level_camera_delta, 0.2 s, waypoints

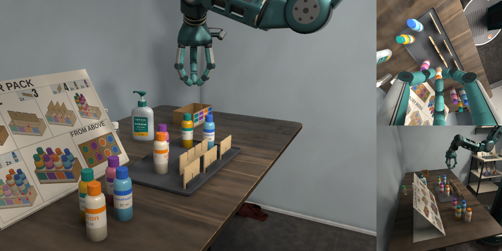R 18 149 971, 1 100 0, 4 0 -100, 15, tips 0 -18 152, 12 7 151, -13 7 151. Base. Camera 398, 0 27 96, 100 -1 0

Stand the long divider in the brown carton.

R500514500500500500506t500500502i504502502m496502502
